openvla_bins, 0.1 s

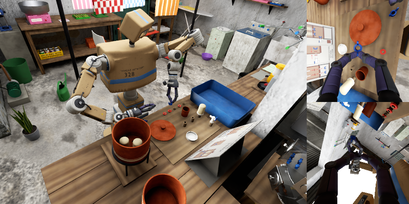R -5 23 1099, 90 -35 28, -36 -19 91, 15, tips 0 -17 146, 0 15 147. L 129 -7 1126, -2 99 16, -65 -13 75, 0, tips 0 7 145, 0 -7 146. Base. Camera 907, 9 -75 -65

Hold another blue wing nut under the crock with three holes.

128 128 128 128 128 128 31 128 128 128 128 128 128 113 127 125 126 144 129 0 128 128 128 128 128 128 128 128 128
